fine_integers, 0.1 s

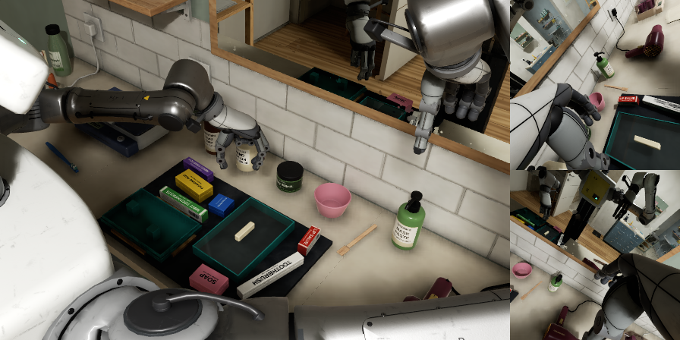R 614 -218 519, 0 0 -100, 100 0 0, 104, tips 9 -10 133, 25 112 135, 7 113 135, -11 113 131. L 617 186 214, -1 1 -100, -79 61 1, 54, tips 12 -13 134, 26 -82 135, 6 -83 135, -11 -43 71. Base. Camera -30 -447 963, 56 51 -65, 68 -73 1
61414,-21798,51937,-22206,-22216,36,10370,876,-996,13307,2490,11223,13492,653,11267,13535,-1139,11307,13135,61703,18573,21383,13837,-28167,-114,5357,1236,-1273,13419,2568,-8238,13549,642,-8263,13531,-1099,-4300,7109,0,0,0

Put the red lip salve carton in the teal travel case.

61405,-21804,51938,-22205,-22219,20,10370,877,-993,13308,2491,11221,13493,655,11266,13535,-1140,11305,13136,62923,14957,18783,11603,-29215,-21,4613,1236,-1673,13419,2568,-7938,13549,642,-7963,13531,-1101,-4300,7100,7,-13,0
